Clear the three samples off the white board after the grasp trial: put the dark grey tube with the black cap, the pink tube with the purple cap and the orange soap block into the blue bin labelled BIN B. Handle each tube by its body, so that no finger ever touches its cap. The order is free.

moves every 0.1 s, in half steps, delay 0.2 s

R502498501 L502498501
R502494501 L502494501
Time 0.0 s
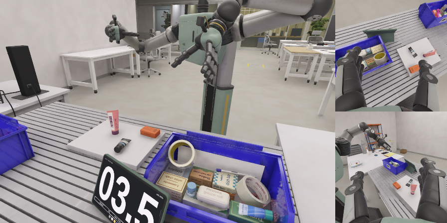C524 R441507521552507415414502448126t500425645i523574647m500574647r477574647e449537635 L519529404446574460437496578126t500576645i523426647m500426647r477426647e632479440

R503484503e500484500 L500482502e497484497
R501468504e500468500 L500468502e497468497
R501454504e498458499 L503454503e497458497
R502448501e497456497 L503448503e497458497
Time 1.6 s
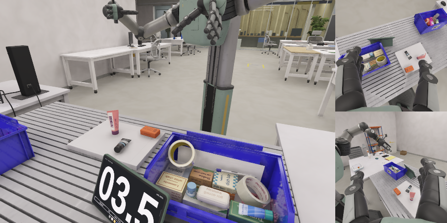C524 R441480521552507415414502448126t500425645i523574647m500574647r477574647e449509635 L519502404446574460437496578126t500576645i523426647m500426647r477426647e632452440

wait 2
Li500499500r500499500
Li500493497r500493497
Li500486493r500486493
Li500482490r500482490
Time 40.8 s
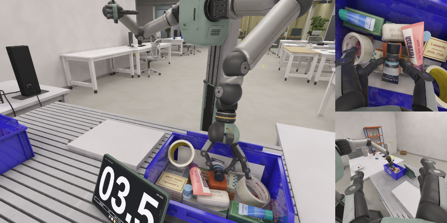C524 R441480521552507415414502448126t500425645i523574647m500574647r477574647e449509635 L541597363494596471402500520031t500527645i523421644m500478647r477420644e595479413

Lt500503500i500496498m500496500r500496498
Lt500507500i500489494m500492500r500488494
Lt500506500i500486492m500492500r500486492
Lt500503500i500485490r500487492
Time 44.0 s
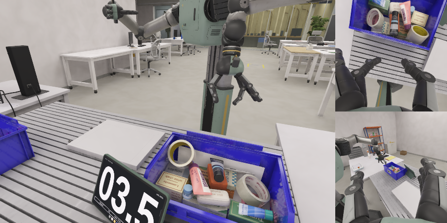C524 R441480521552507415414502448126t500425645i523574647m500574647r477574647e449509636 L552555402494595471402500520046t500533645i523398629m500469647r477398629e625466430

hold
L503498503
L503500503
hold
hold
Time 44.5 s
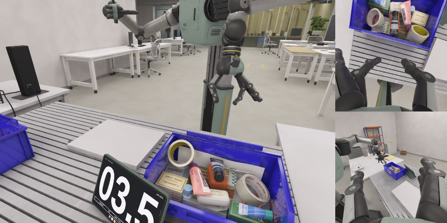C524 R441480521552507415414502448126t500425645i523574647m500574647r477574647e449509636 L552555402494596471402500520046t500533645i523398629m500469647r477398629e625466430

hold
hold
hold
hold
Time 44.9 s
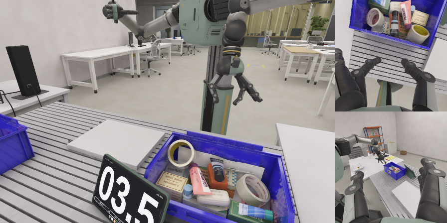C524 R441480521552507415414502448126t500425645i523574647m500574647r477574647e449509636 L552556402494596471402500520046t500533645i523398629m500469647r477398629e625466430

hold
hold
hold
hold
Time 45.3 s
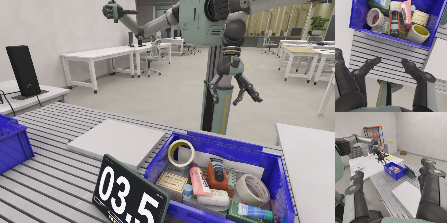C524 R441480521552507415414502448126t500425645i523574647m500574647r477574647e449509636 L552556402494596471402500520046t500533645i523398629m500469647r477398629e625466430

hold
hold
hold
hold
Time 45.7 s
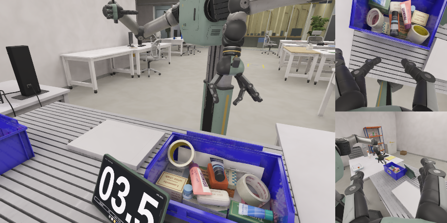C524 R441480521552507415414502448126t500425645i523574647m500574647r477574647e449509636 L552556402494596471402500520046t500533645i523398629m500469647r477398629e625466430

hold
hold
hold
hold
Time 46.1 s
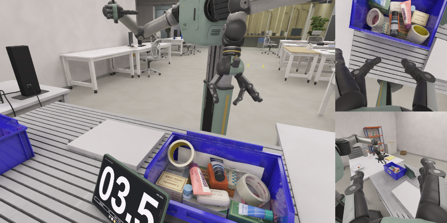C524 R441480521552507415414502448126t500425645i523574647m500574647r477574647e449509636 L552556402494596471402500520046t500533645i523398629m500469647r477398629e625466430

hold
hold
hold
hold
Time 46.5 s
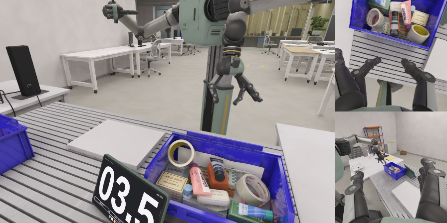C524 R441480521552507415414502448126t500425645i523574647m500574647r477574647e449509636 L552556402494596471402500520046t500533645i523398629m500469647r477398629e625466430

done
